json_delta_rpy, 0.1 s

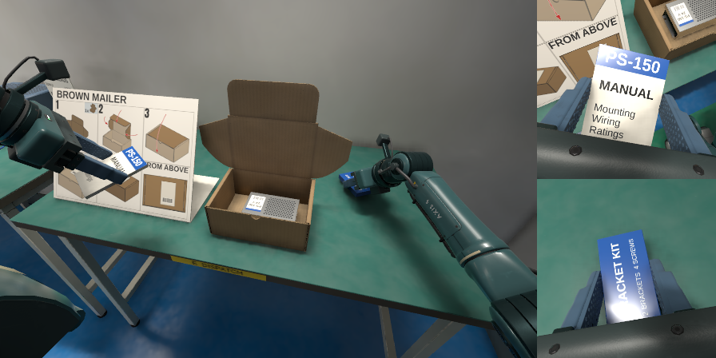R 714 -22 26, 57 41 -72, 59 -80 1, 49. L 342 409 221, 55 -21 -81, -47 -88 -9, 73. Base. Head 20 37. Camera 111 30 451, 75 27 -60, 34 -94 0

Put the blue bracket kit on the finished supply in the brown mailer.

{"right": {"position": {"x": -14.0, "y": -4.0, "z": 10.8}, "rotation": {"roll": -0.8, "pitch": 1.6, "yaw": 1.8}, "grip": 0.35}, "left": {"position": {"x": -3.3, "y": -9.3, "z": -8.2}, "rotation": {"roll": 0.1, "pitch": -0.3, "yaw": -1.8}, "grip": 0.57}}
